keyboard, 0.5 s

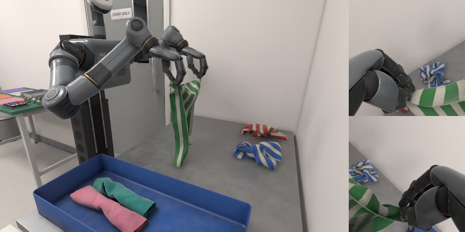R 4 107 704, 17 98 -5, 94 -18 -28, 0, tips 16 45 121, 24 56 124, 6 55 124, -13 52 121. L 108 106 891, 16 99 -6, -92 17 35, 0, tips 17 -50 119, 24 -56 124, 6 -58 125, -13 -52 121. Base. Camera 1260, 0 32 95, 100 0 0

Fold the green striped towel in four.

R> d46 f44 s16 i1 e9 j3 L> d47 f45 s17 i1 e2 j3
